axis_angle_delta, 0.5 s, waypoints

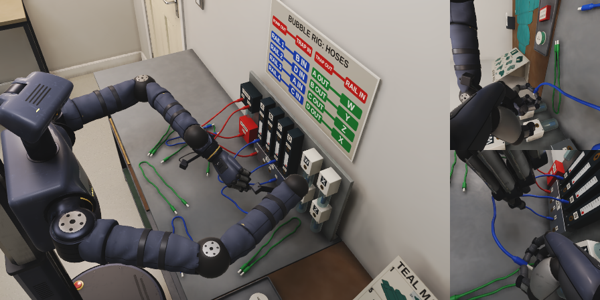R 616 -253 105, -24 -18 -95, 36 90 -26, 0, tips 19 36 106, 19 55 108, 7 45 62, -10 43 56, -22 41 51. L 580 -150 185, 72 -12 -68, 17 99 0, 12, tips 15 -28 124, 15 -65 125, 7 -44 74, -10 -40 66, -21 -39 60. Base. Camera 165 -859 1157, 31 64 -71, 90 -43 0

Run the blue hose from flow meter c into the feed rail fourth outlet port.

right position: 0.7 2.0 0.1; rotation: -0.02 0.03 1.00 1.5; thumb: 0.2 1.4 -0.7; index: 0.2 -1.5 -1.0; middle: 0.0 0.0 0.0; ring: 0.0 0.0 -0.1; little: 0.1 0.0 0.1
left position: 0.4 1.6 0.0; rotation: 0.02 0.04 1.00 1.6; thumb: 0.0 0.0 0.0; index: 0.0 0.0 0.0; middle: 0.0 0.0 0.0; little: 0.0 0.0 0.0
base: 0.0 0.0 -0.3
